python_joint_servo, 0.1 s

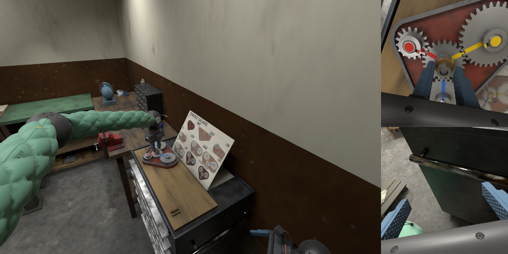R joints -17 28 -1 128 68 -66 128, 515 -203 9, 35 74 -57, 92 -40 4, 110. L joints 88 27 -112 57 -78 70 81, 1010 270 89, 0 0 -100, 80 -60 0, 29. Torso joints 905. Base. Camera 154 5 730, 87 5 -49, 6 -100 0
right.servo_j([-0.301, 0.493, -0.026, 2.228, 1.180, -1.160, 2.225])
right.gripper.move(0.110)
left.servo_j([1.542, 0.477, -1.952, 0.992, -1.366, 1.222, 1.408])
left.gripper.move(0.029)
torso.move(0.905)
base.move(0.000, 0.000, 0.000)

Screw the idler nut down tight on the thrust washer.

left.servo_j([1.563, 0.469, -2.002, 0.994, -1.330, 1.202, 1.889])
